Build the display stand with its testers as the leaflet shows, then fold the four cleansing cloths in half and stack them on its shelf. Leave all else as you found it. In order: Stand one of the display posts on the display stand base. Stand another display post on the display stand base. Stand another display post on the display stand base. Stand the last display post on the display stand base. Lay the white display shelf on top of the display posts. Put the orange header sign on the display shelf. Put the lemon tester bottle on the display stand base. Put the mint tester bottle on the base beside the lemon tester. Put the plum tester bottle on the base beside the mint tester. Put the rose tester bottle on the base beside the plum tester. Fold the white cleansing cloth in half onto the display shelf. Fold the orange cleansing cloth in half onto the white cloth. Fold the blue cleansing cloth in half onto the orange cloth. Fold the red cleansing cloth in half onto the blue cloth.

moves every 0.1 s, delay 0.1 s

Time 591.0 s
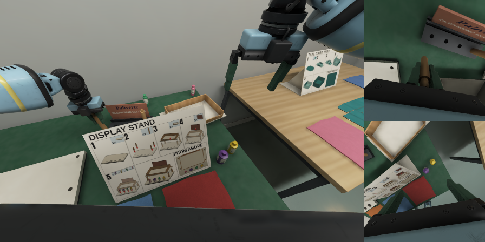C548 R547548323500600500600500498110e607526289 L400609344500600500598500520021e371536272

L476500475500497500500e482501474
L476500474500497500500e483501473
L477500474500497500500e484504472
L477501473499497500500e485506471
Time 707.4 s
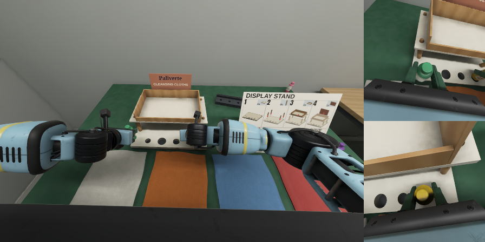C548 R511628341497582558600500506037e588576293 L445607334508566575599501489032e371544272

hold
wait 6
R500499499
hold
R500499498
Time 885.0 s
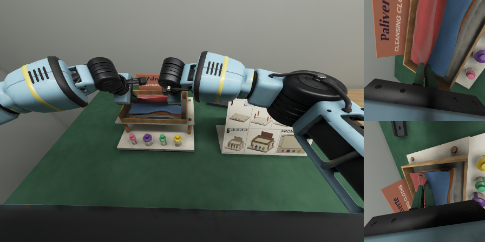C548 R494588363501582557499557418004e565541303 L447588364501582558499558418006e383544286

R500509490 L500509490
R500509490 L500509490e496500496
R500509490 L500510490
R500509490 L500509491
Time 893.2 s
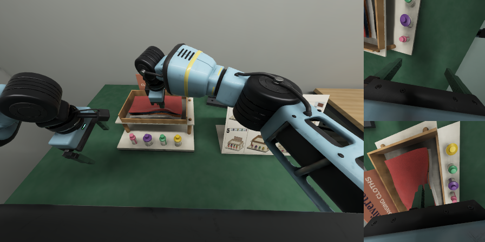C548 R478591355501597525498525403003e544541301 L432589304500599514498514401110e364541261

R500502501
R500504501
R500505500
R500505499
R500505500
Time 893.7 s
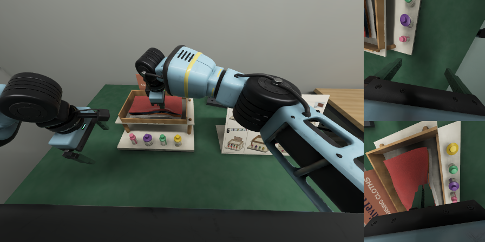C548 R478592355501597525498526403003e544542301 L432589304500599514499514401110e364541261

R500506500500499501500
R500506500
R501505500
R500505500
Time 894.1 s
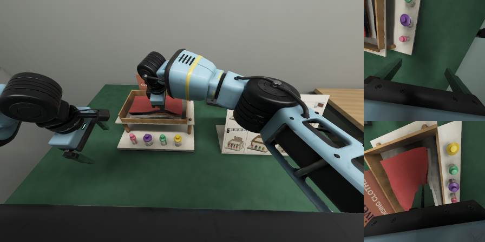C548 R478595355500597525499525403003e545543301 L432589304500599514499514401110e364541261

R499506500
R499506499
R500506499
R500506500
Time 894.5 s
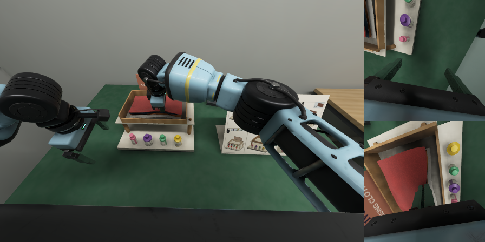C548 R478597355500597526499526403003e545544301 L432589304500599514499514401110e364541261

R500506500
R500505500
R500505500501500500500
R500504501
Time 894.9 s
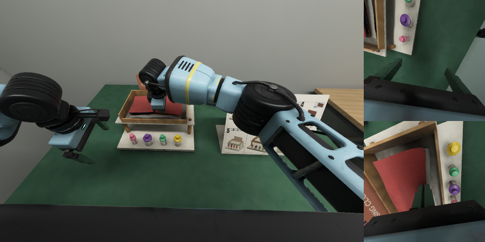C548 R478599355500597526499526403003e545546301 L432589304500599514499514401110e364541261

hold
R500501500
hold
hold
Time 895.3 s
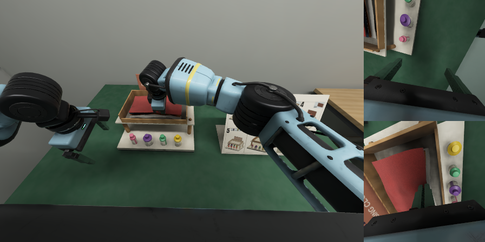C548 R478600355500596526499526404003e545546301 L432589304500599514499514401110e364541261

R500500500
R500497500
R500493500
R500489500
R500485499
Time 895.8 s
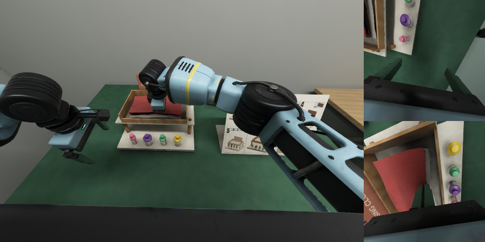C548 R478598355500596526499526404003e545544301 L432589304500599514499514401110e364541261

R500482498
R501481497499500499500
R502476494
R505473489500500500518
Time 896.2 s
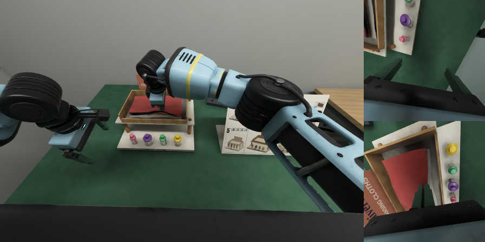C548 R479590354501597526499526403003e546540301 L432589304500599514499514401110e364541261

R514479479
R522490469500500500525
R526495463
R527497462499500500517
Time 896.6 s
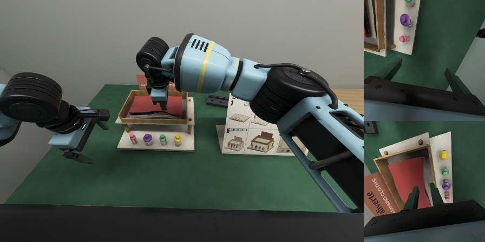C548 R485583344500596526499526404037e560536303 L432589304500599514498514401110e364541261

R527499462
R528501463499500500515
R531503465498500499500
R534505468497500499513
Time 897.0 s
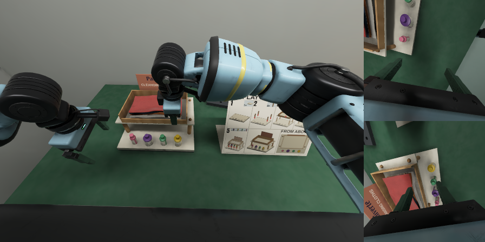C548 R497582328500597526499526403066e575537302 L432589304500599514499514401110e364541261

R536507471496500500500
R537508472495500500513
R537509472495501500500
R537509472496501500512
